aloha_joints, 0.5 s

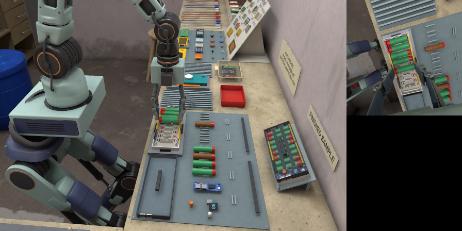R joints 9 8 7 134 -1 39 -91, 356 -12 874, -1 1 -100, 100 -1 -1, 64. Torso joints 282. Camera 439 -811 1421, -7 82 -57, 100 8 -1
[0.164, 0.144, 0.128, 2.331, -0.018, 0.675, -1.580, 0.46, 0.282]

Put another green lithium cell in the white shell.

[0.161, 0.172, 0.127, 2.341, -0.024, 0.637, -1.572, 0.40, 0.282]
